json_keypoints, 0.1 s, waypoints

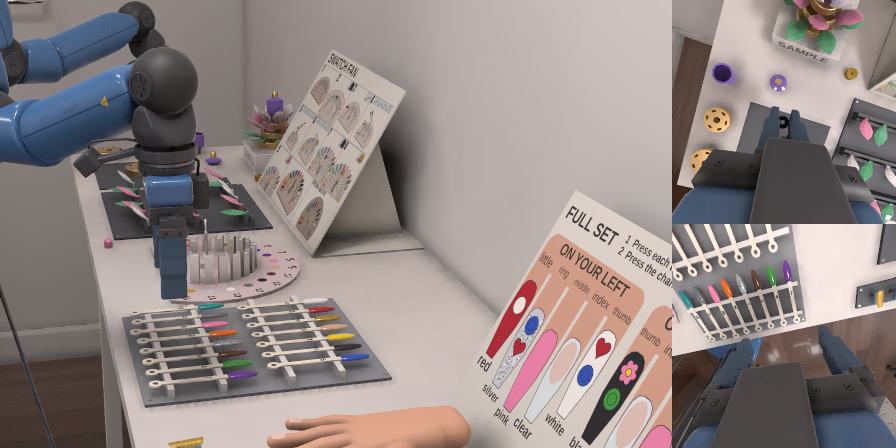R 371 -524 141, 0 0 -100, 0 -100 0, 94. L 485 480 98, 42 8 -90, 19 -98 0, 16. Base. Camera 282 -1755 594, 22 93 -31, 98 -22 1
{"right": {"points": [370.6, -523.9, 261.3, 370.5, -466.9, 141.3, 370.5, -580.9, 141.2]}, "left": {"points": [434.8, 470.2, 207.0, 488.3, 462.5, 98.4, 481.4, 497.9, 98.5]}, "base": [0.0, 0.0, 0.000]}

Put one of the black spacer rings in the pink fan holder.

{"right": {"points": [370.7, -523.8, 261.2, 370.7, -466.8, 141.2, 370.7, -580.8, 141.2]}, "left": {"points": [418.8, 456.0, 214.9, 469.6, 454.9, 105.7, 465.9, 475.0, 105.7]}}
